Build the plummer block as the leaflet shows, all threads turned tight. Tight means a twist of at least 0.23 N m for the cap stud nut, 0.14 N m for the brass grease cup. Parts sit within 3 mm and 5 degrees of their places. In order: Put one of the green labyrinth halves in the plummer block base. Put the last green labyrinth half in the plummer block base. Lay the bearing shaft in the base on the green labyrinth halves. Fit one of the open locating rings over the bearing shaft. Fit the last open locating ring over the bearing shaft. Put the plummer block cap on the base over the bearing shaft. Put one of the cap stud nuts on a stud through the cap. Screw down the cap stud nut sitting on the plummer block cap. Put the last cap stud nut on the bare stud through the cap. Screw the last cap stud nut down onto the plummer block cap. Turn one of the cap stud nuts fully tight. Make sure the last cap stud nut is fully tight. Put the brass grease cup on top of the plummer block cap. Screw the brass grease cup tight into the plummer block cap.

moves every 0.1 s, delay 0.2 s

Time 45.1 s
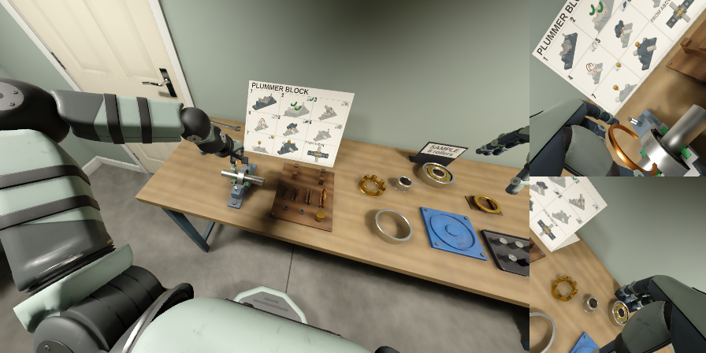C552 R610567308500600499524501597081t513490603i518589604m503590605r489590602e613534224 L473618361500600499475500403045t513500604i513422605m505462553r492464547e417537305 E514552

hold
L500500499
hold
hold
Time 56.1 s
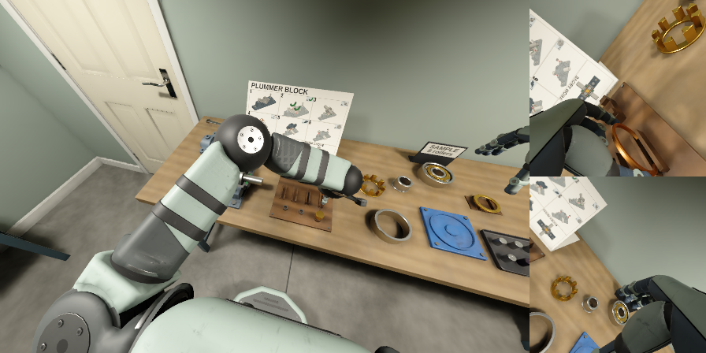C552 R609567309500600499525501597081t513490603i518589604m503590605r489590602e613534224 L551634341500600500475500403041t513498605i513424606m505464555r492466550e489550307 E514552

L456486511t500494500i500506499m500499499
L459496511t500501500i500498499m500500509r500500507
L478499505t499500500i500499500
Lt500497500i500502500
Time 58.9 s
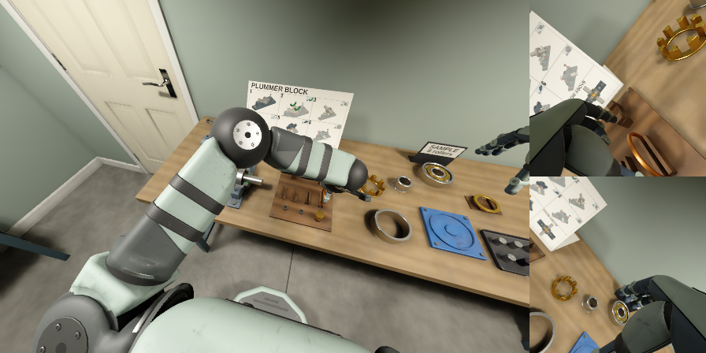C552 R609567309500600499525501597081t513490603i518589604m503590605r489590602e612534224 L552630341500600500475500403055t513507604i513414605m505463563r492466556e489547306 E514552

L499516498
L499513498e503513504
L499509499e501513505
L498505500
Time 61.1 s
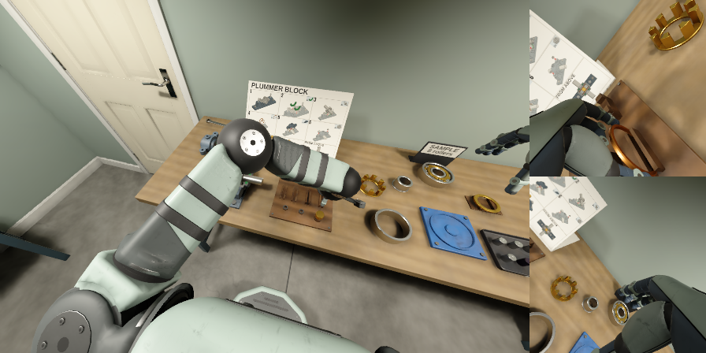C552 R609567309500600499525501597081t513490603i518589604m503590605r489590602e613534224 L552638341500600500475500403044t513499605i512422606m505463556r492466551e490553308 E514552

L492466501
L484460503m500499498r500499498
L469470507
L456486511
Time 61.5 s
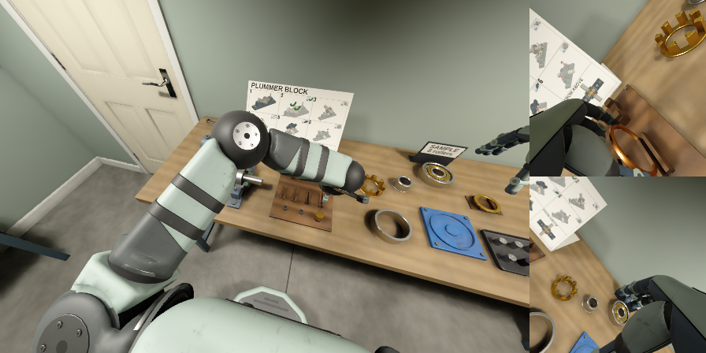C552 R609567309500600499525501597081t513490603i518589604m503590605r489590602e612534224 L551630341500600500475500403044t513499605i513422606m505463555r492466549e488547307 E514552

L450496513e457492516
L449499514r500499499e456495515
L449500513e457496511
L450500512e456497508
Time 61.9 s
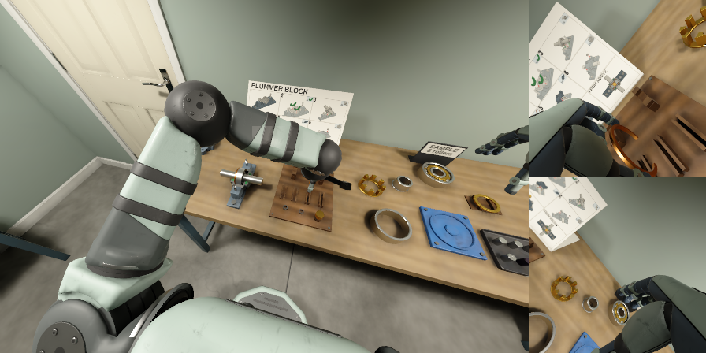C552 R609567309500600499524501597081t513490603i518589604m503590605r489590602e613534224 L535622345500600500475500403045t513499605i512422606m505462553r492465548e472539311 E514552

L450500512e454500506
L449500513e453501503
L449500513e453502500
L449500513e453504497
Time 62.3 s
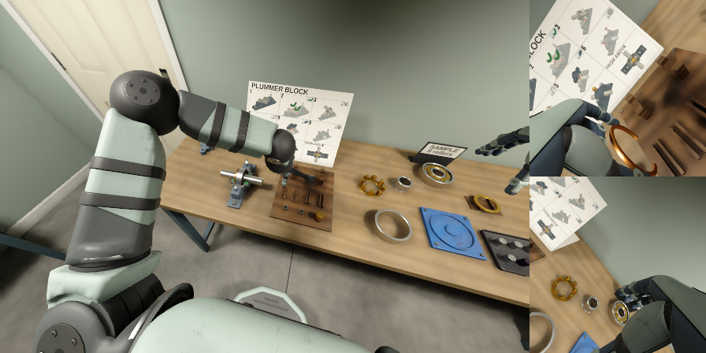C552 R610567308500600499524501597081t513490603i518589604m503590605r489590602e613535224 L514623350500600500475500403045t513499605i513422606m505462553r492464547e453538315 E514552

L450499513e453506494
L452500512501499500500e455508492
L460499510
L471500506
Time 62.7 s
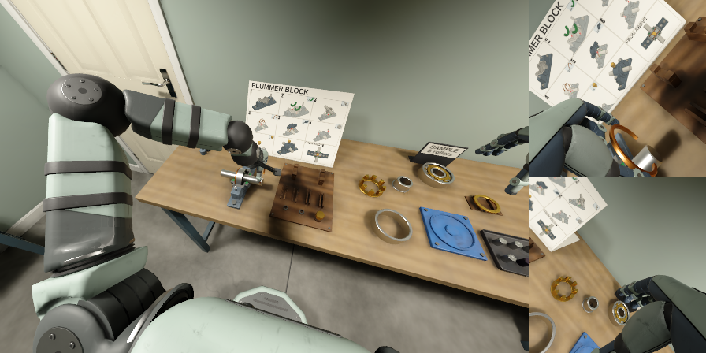C552 R610567308500600499524501597081t513490603i518589604m503590605r489590602e613535224 L493623356500600500475500403045t513499605i513422606m505462553r492464547e432539313 E514552

L484500503
hold
hold
hold
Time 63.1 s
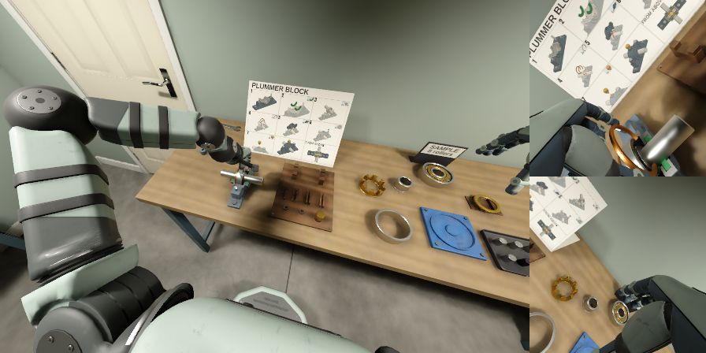C552 R610567308500600499524501597081t513490603i518589604m503590605r489590602e614534224 L481623359500600500475500403045t513499605i512422606m505462553r492464547e421541310 E514552

hold
L499499499
L498500499
L496502500500501500500
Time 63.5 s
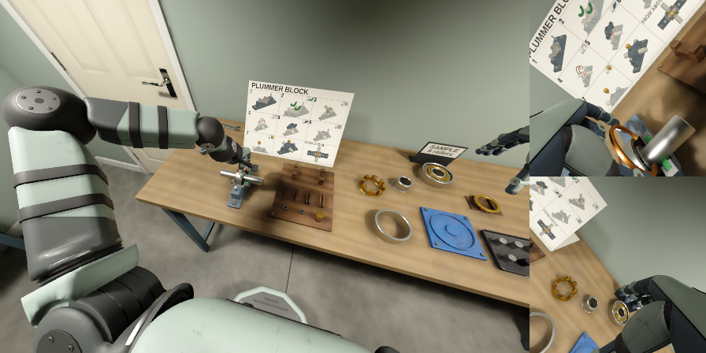C552 R610567308500600499525501597081t513490603i518589604m503590605r489590602e613534224 L481623359500600500476500403045t513499605i512422606m505462553r492464547e420541310 E514552

L495505500
L496509500
L497512499
L498513499
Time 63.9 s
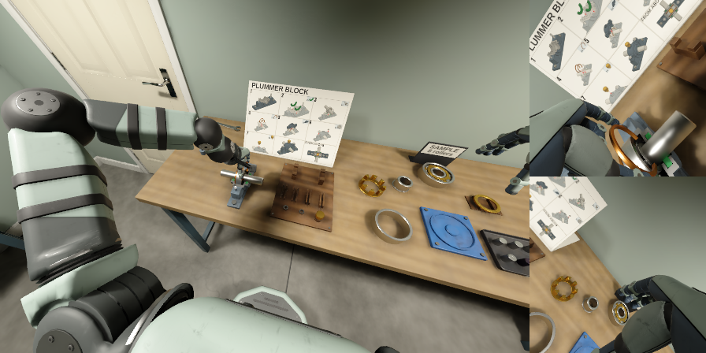C552 R610567308500600499525501597081t513490603i518589604m503590605r489590602e613534224 L480624359500600500475500403045t513499605i512422606m505462553r492464547e419542310 E514552

L499513499
L499513499
L500512499
L500511499
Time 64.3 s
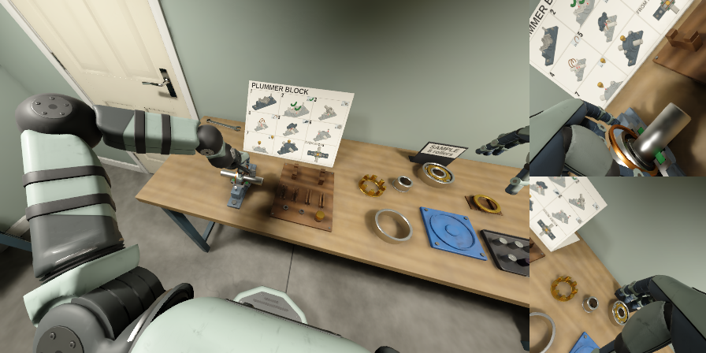C552 R610567308500600499525501597081t513490603i518589604m503590605r489590602e613534224 L479630359500600500475500403045t513499605i513422606m505462553r492464547e419545312 E514552

L499508499t500496500i500504500
Lt501500500i501500500
Lt500501500i500499500
hold
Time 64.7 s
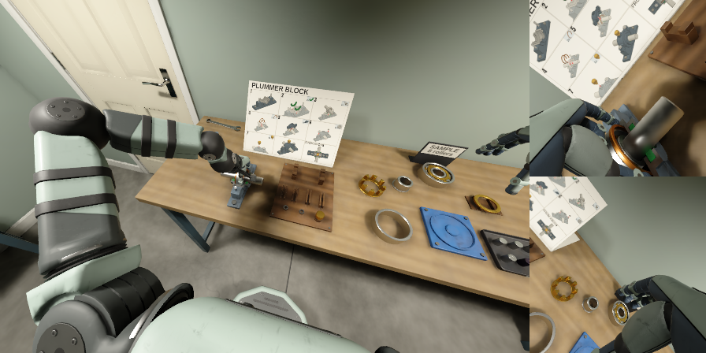C552 R610567308500600499525501597081t513490603i518589604m503590605r489590602e613534224 L479634359500600500475500403045t512500605i513422606m505462553r492464547e420547313 E514552

Lt500501500i500499500
Lt500501500i500499500
Lt500503500i500497500
Lt500504500i500496500m500501503r500501503
Lm500501506r500501504
Lt500502500i500498500m500502506r500500505
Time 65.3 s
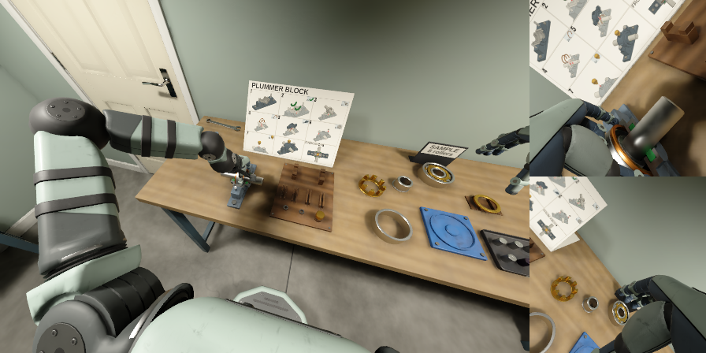C552 R610567308500600499525501597081t513490603i518589604m503590605r489590602e613534224 L479634359500600500475500403050t513503605i513419606m505462553r492464547e420547313 E514552

Lt500501500m500500505r500501505
Lt500501500m500500504r500501504
Lr500501503
hold
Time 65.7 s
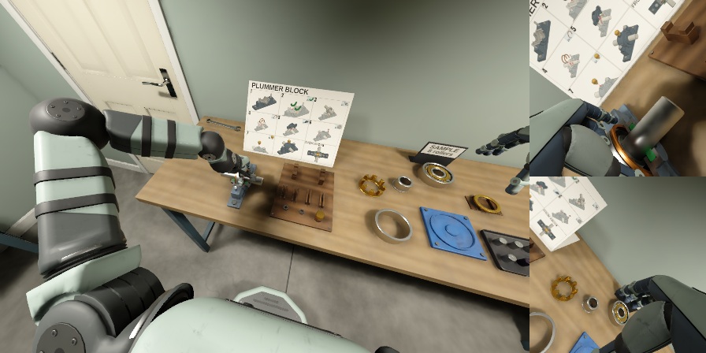C552 R610567308500600499525501597081t513490603i518589604m503590605r489590602e613534224 L479634359500600500475500403053t513506605i513416605m505464560r492465553e420547313 E514552

Lr500500501
L499494499m500500501
L499484499
L499475498501497500500t500504499i500496499
L497470496501492499500t500505499i500495499e499487493
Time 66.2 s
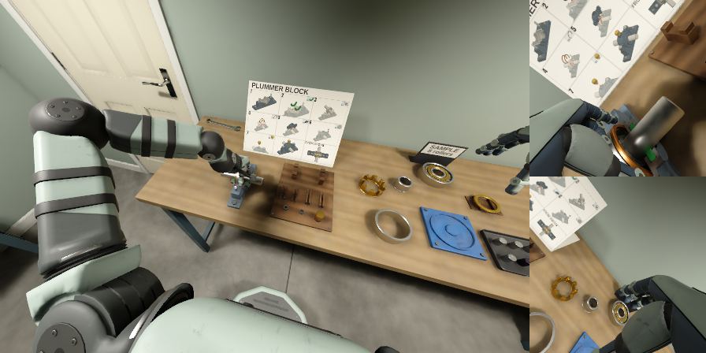C552 R610567308500600499525501597081t513490603i518589604m503590605r489590602e613534224 L479634359500600500475500403054t513506605i513416605m505464562r492466555e420547313 E514552

L496474495502485496500e502488494
L495484495504477493500
L495493495505471492500
L496496496504469492500
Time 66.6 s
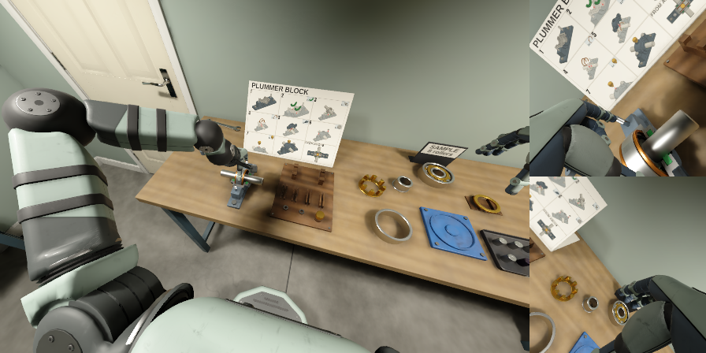C552 R610567308500600499525501597081t513490603i518589604m503590605r489590602e613534224 L478623359502600502486502401059t513510603i513412604m505464562r492466555e420541310 E514552

L496496495504469492500e535486504
L496496494505469492500e542479498
L495496494505469492500e549476492
L495496494505469492500e547480490
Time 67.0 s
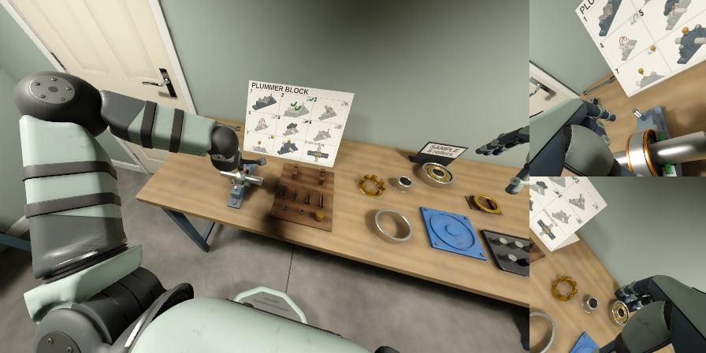C552 R610567309500600499525501597081t513490603i518589604m503590605r489590602e613534224 L477620357511599512529508405061t513511603i513411604m505464562r492466555e430536311 E514552

L495496494505469491500e543485490
L495497494505469491500e540489490
L495497494504469491500e536493490
L495497494504469492500e533495490
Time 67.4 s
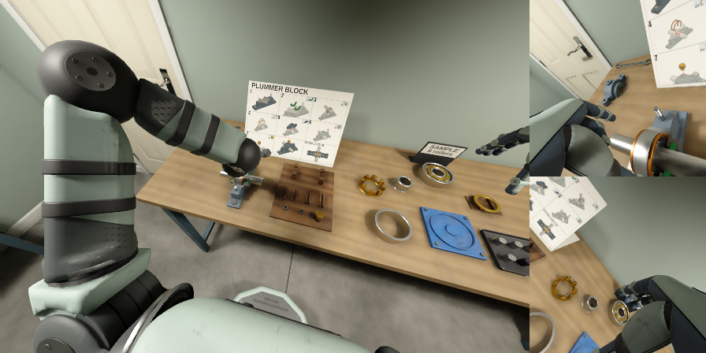C552 R610567309500600499525501597081t513490603i518589604m503590605r489590602e613534224 L475619355515596525568509427061t513511603i513411604m505464562r492466555e449527307 E514552

L496497494504472493500e524499493
L497497496504478494500e516500496
L497499497502486496500e510500497
L497499499501494498500
